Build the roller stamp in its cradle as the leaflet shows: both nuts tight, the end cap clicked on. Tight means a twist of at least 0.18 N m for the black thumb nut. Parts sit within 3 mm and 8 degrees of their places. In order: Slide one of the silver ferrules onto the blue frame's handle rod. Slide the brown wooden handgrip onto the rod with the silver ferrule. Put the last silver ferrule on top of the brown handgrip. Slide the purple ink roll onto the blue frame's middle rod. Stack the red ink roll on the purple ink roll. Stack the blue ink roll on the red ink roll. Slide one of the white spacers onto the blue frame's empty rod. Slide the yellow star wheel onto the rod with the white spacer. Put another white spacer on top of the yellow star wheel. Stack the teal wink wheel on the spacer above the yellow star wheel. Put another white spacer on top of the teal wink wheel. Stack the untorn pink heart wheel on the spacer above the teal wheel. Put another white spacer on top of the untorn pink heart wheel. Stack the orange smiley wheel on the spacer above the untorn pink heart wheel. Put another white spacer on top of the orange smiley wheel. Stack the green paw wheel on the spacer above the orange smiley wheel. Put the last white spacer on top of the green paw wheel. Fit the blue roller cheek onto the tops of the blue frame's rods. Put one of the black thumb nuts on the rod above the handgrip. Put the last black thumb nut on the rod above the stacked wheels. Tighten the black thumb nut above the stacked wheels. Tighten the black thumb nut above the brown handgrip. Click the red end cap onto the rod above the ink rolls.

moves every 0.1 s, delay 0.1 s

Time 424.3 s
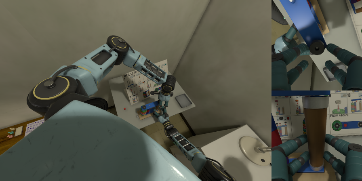C558 R542682324466514593594500534025t519478630i519520630m481519630r481481630e567612228 L545654325508600500500500600034t519525631i519475631m481475631r481525631e475564342 E539558

Ri502472486m502475489r502528486 L494500508500428500500e500506499
Ri502472486m502475489r502528486 L493499507501428500500e500504499
Ri502472486m502475489r502528486 L491499505501428500500e500505499
Ri502472486m502475489r502528486 L490499503500428500500e499507499
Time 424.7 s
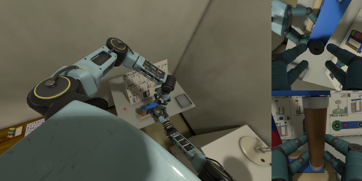C558 R542682324466514593594500534025t519478630i519520630m481519630r481481630e567612228 L544654329505600506424500565034t519525631i519475631m481475631r481525631e474566342 E539558

Ri502472486m502475489r502528486 L489500501500428500500e498508499
Ri502472486m502475489r502528486 L489500499500428500500e498508499
Ri502472486m502475489r502528486 L489500497500428500500e499510498
Ri502472486m502475489r502528486 L490499494500428500500e498510498
